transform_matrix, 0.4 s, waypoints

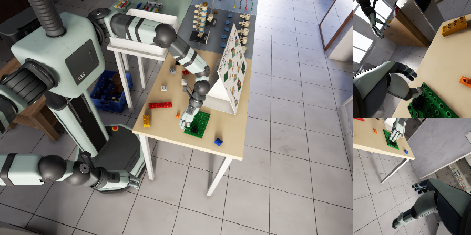R 453 -291 151, 0 0 -100, 82 57 0, 81, tips 13 -10 103, 18 89 104, 3 90 105, -11 90 102. L 534 101 58, 1 -2 -100, 14 99 -2, 26, tips 13 -20 104, 20 -59 105, 6 -59 105, -8 -35 52. Base. Camera 708 -436 908, -22 53 -82, 91 42 3
right matrix: -0.572 0.820 0.002 0.453 0.820 0.572 -0.004 -0.291 -0.005 -0.001 -1.000 0.151; gripper: 0.081; thumb: 0.013 -0.010 0.103; index: 0.018 0.089 0.104; middle: 0.003 0.090 0.105; ring: -0.011 0.090 0.102
left matrix: -0.991 0.136 0.006 0.534 0.136 0.991 -0.018 0.101 -0.008 -0.017 -1.000 0.058; gripper: 0.026; thumb: 0.013 -0.020 0.104; index: 0.020 -0.059 0.105; middle: 0.006 -0.059 0.105; ring: -0.008 -0.035 0.052
base: 0.000 0.000 0.000

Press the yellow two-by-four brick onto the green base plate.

right matrix: -0.572 0.820 0.002 0.453 0.820 0.572 -0.004 -0.292 -0.005 -0.001 -1.000 0.151
left matrix: -0.806 0.592 -0.003 0.419 0.592 0.806 0.002 0.078 0.004 0.000 -1.000 0.053; gripper: 0.044; thumb: 0.013 -0.011 0.104; index: 0.020 -0.068 0.105; middle: 0.006 -0.068 0.105; ring: -0.008 -0.034 0.055
